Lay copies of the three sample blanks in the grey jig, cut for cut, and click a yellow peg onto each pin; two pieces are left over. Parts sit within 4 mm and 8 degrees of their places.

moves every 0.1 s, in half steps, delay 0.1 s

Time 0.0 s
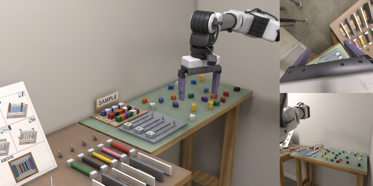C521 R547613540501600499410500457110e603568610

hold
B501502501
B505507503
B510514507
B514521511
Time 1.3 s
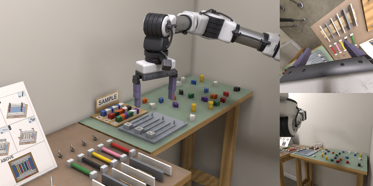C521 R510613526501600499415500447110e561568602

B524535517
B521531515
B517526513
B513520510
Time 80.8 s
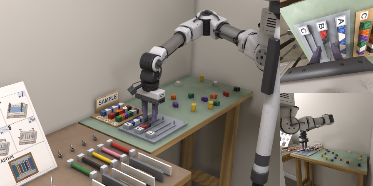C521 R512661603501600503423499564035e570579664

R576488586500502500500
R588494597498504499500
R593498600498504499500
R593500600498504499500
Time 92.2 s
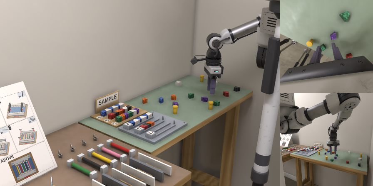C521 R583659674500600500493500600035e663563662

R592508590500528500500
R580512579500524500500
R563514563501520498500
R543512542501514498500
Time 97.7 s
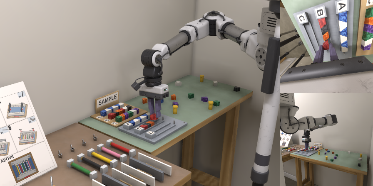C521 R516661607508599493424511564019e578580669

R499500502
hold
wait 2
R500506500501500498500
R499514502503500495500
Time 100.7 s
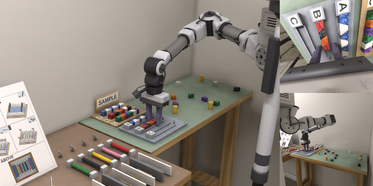C521 R515667607502600503423499564035e574580667

R502478505500502500500
R504472514501504503500
R509470533503510504500
R515474554502518505500
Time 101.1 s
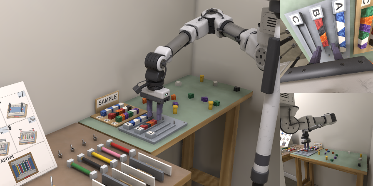C521 R516662609501600504425498566035e576577667

R522480583502528508500
R528488605505536512500
R534496620505540512500
R536500623504542514500
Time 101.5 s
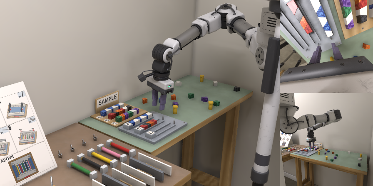C521 R520659625496600506438493578035e591573673

R535500625503542515500
R535500625503542515500
R535500625501542514500
R535500627500540516500
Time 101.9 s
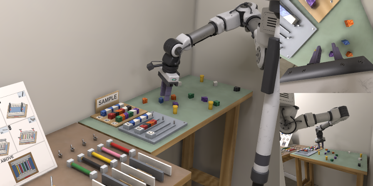C521 R528658654487599511470485594035e614572677

R535500625499540518500
R535500627499542518500
R535500625497542517500
R535500625497540517500
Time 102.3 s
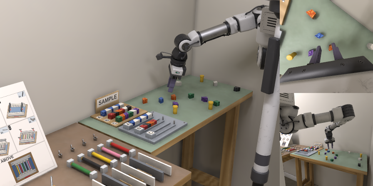C521 R535658681479597515502485599035e633574676

R535500625496540519500
R535502625496540519500
R535504625496538519500
R532506619496536519500
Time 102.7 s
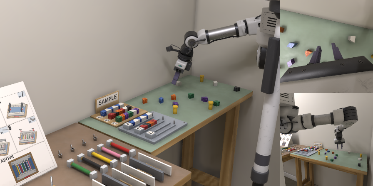C521 R543659708471594519532490594035e644580674

R528508602495532518500
R522510583495526513500
R514510556497518510500
R508508532500510504500
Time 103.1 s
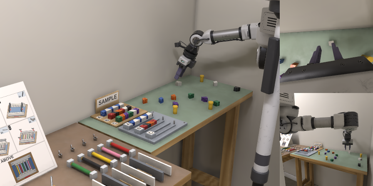C521 R548660726466591522551498586035e647587674

R504504514
hold
R500502500
hold
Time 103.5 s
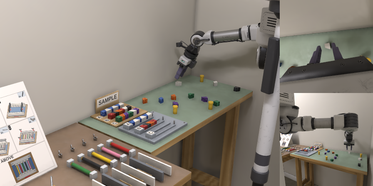C521 R549661731465591523554500584035e647589674

hold
hold
R500510500
R500522500
R500532500499502502500
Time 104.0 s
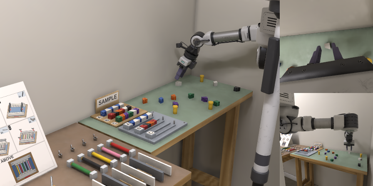C521 R549663731465591523554499584035e647589674

R500534500499502502479
R501526498500500500500
R500514500
R500504500
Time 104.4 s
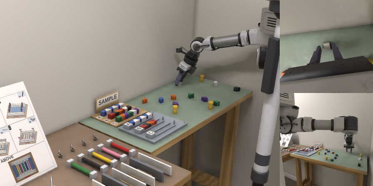C521 R549669731465591523555500584035e647593674

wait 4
R500500500500500500494
hold
hold
R500492500
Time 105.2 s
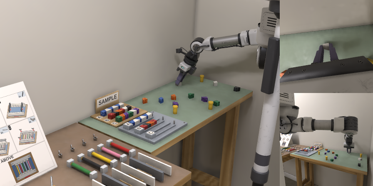C521 R549669731465591523555500584019e647593674

R501482498
R498470495500498500500
R496462486499496497500
R490460465498488495500
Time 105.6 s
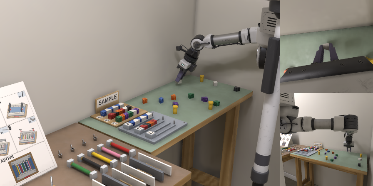C521 R549665730465591523554500584019e647591674

R483462440497480494500
R476472411498470492500
R471482388496462491500
R468492372494456490500
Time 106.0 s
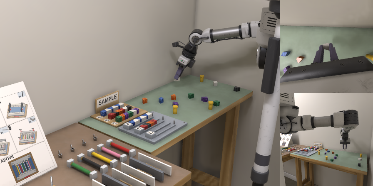C521 R546658718466592517542499591019e648585674

R465498366492452489500
R465502361491450491500
R465502361492452493500
R465500361493452496500
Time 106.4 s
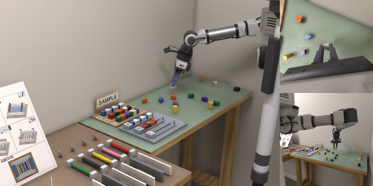C521 R538657687470595501505501600019e644582674

R464500363492452498500e459514512
R464502363491452500500
R464502363490452501500
R464500363489452503500
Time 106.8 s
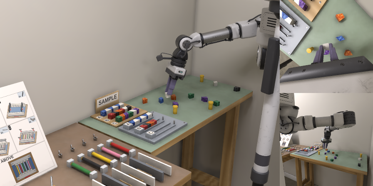C521 R531657658473595486471506595019e636584677

R464500363491452504500
R465504366490452506500
R466506371489456508500
R473506389491462509500
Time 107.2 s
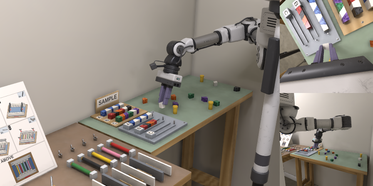C521 R523658629478593471439510579019e622588679

R477506409492470510500
R486508439494480506500
R492508466496488503500
R496504486
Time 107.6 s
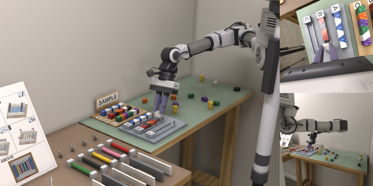C521 R519659612480591462424510565019e610594679

hold
R500500500
R500502500
hold
hold
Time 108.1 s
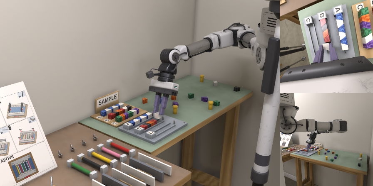C521 R519660611480590462424511564019e608595678

hold
R499506502
R499512502498498499500
R499518502495498497500
R499520502
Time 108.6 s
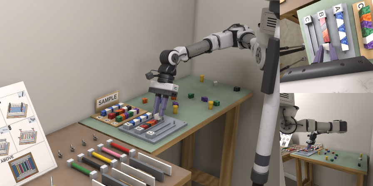C521 R519662611481590461423512563019e608595678

R497516501497500496500
R497512501
R495508502500500500500
R494504503503500504500
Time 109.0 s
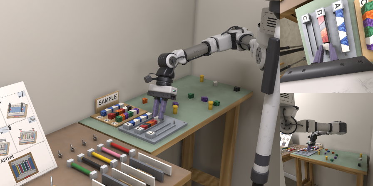C521 R518665611483590459423514563019e607598678

R494506499509500509500
R497508496515500515500
R500504496512500516500
R500502496508500511500
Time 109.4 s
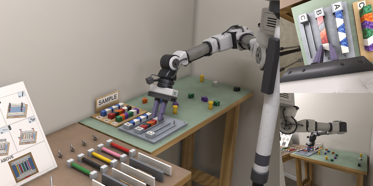C521 R518666611476591465423504563019e607597678

R500502496
hold
hold
R501500498500500500516
hold
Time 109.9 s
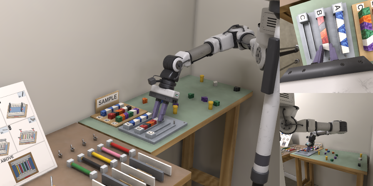C521 R518666611473591467423500563019e608596678

hold
hold
hold
hold
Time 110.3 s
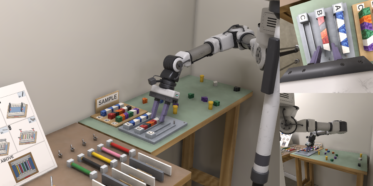C521 R518666610473591467423500564033e608596678

hold
hold
R500494500
R500488500
R503482504
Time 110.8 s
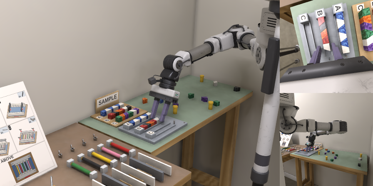C521 R518665610473591467423500563035e608596678

R510476510499504497500
R525474525498510492500
R540476543496516486500
R561482564495522481500
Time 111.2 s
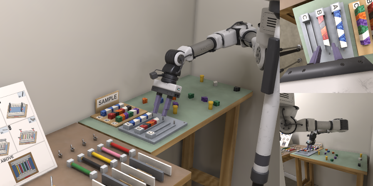C521 R521660614475591468426504567035e612593679

R579490581495528476500
R590496589495532472500
R592498593496536470500
R593500596496536470500e588476483
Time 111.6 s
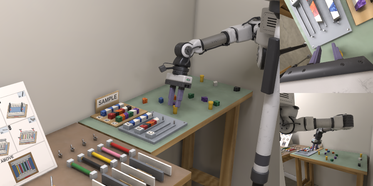C521 R538658631484594468444518581035e629588678

R595502597499536469500e578476479
R595502597499536469500
R595502597500536470500
R594500598503536470500
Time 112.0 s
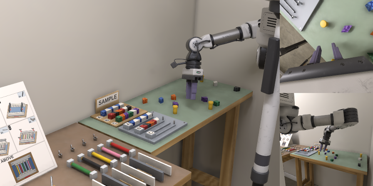C521 R558658651496595469472528592035e647582674

R595500597503536470500
R595500597503536470500
R595500597505536471500
R594500598508536470500
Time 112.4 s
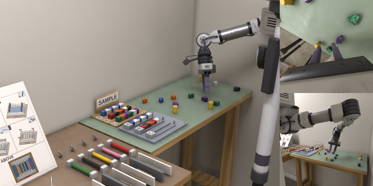C521 R578658672508595470503529596035e656575669

R595500597509536471500
R595502597511536472500
R593502596511534472500
R591504595511534472500
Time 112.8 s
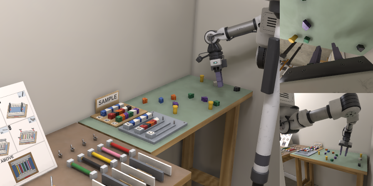C521 R598659692520594472534520592035e659570666

R588506593513532473500
R577508580513528477500
R562510565511522481500
R542510544508514486500
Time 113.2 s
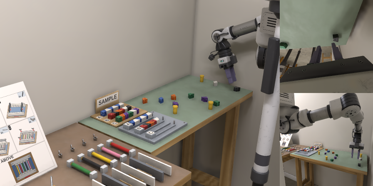C521 R615660710530592473556506583035e657570667

R522508526505508491500
R508506511
hold
R499502502
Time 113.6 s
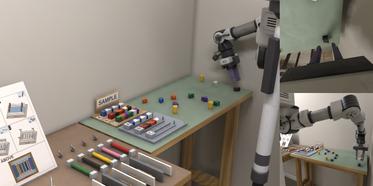C521 R620661715534590474561500579035e656571668

R500502500
hold
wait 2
R498510499
R498522499
